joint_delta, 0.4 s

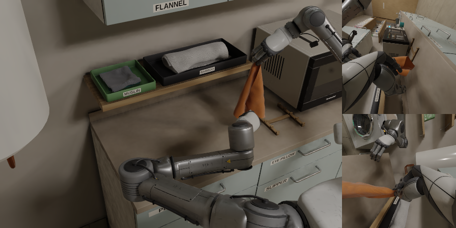R joints 84 37 -29 76 102 -85 -77, 747 -43 351, 53 34 -78, -53 85 0, 0, tips 18 48 133, 27 54 136, 8 53 137, -12 51 132. L joints 60 55 -65 140 14 -69 25, 591 74 168, 73 12 -67, -35 91 -21, 39, tips 14 -23 134, 25 -79 135, 6 -78 135, -12 -79 131. Torso joints 662. Base. Camera -330 543 996, 78 -18 -61, -23 -97 -1

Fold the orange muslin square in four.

R496502505502504497479501t505536479i491475487m497486491r500500500 L500494494499489499493501t500500500i500500500m500500500r500500500 B500500500
